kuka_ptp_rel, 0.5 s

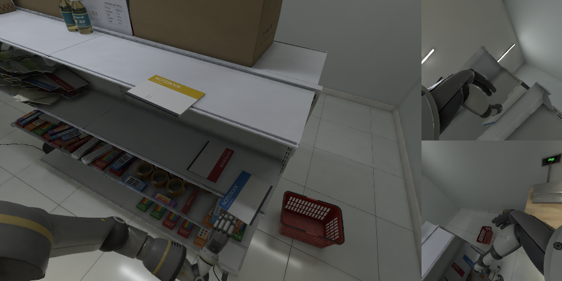R joints 124 48 -61 123 -88 90 -37, 388 -62 1536, 34 80 -49, 81 -51 -28, 81, tips 13 -10 103, 18 89 104, 3 90 105, -11 90 102, -24 88 86. L joints 19 22 -52 68 -92 -89 110, 547 262 961, 72 68 -13, -18 1 -98, 26, tips 12 -20 104, 18 -58 105, 3 -59 105, -10 -59 102, -23 -61 92. Torso joints 356. Camera 340 -22 1691, 25 67 -70, 95 -30 5

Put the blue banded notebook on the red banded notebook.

R: PTP_REL {A1 0.05, A2 -0.09, A3 -0.01, A4 0.00, A5 -0.01, A6 0.04, A7 0.08}
L: PTP_REL {A1 0.87, A2 1.41, A3 -2.67, A4 -4.51, A5 -4.26, A6 0.40, A7 4.44}
L: GRIP(26.0)
